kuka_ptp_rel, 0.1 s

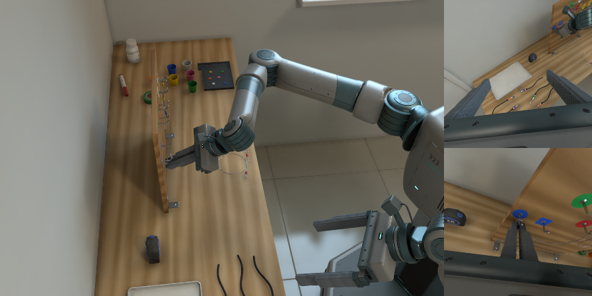R joints 91 63 -85 112 -138 94 62, 691 -509 218, 57 -52 -63, -42 -85 32, 6. L joints 92 31 -47 111 -99 84 23, 626 29 448, 52 -61 -60, -80 -60 -8, 128. Torso joints 608. Base. Camera 1034 350 1289, -35 -58 -74, -86 52 0

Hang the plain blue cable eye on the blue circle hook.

R: PTP_REL {A1 -0.04, A2 -0.07, A3 0.03, A4 -0.11, A5 -0.03, A6 -0.03, A7 -0.03}
R: GRIP(0.1)
